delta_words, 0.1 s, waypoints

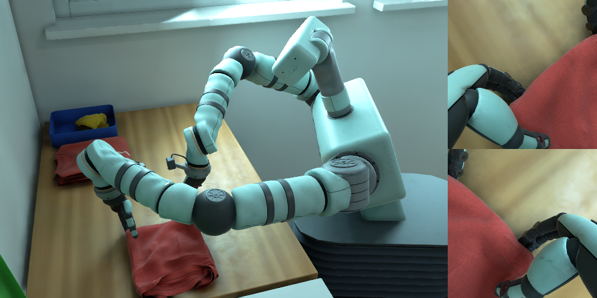R -83 723 826, 10 72 -68, -36 67 65, 49, tips 12 8 105, 18 70 106, 4 70 105. L -212 723 776, 41 73 -55, 24 -67 -70, 50, tips 12 -8 105, 18 -70 105, 4 -71 105. Base. Camera 1536, 0 53 85, 100 0 0

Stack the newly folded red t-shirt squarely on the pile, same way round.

R down 2 ccw 1 close 10t500506500i500496500m500495500 L right 1 down 2 near 1 tipaway 0 close 9t500496500i500505500m500505500 B500501499
